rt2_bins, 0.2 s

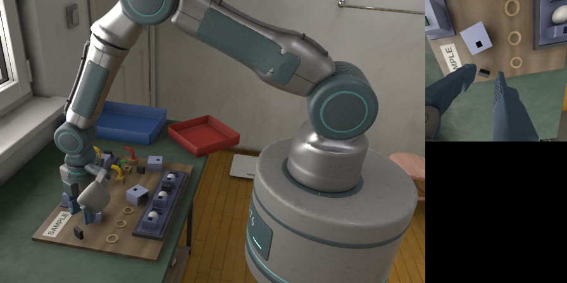R 554 -196 87, -2 0 -100, -67 74 1, 39. Base. Camera 436 630 777, -21 -85 -49, -98 20 7

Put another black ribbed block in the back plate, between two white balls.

0 139 130 118 128 127 122 143 128 128 128
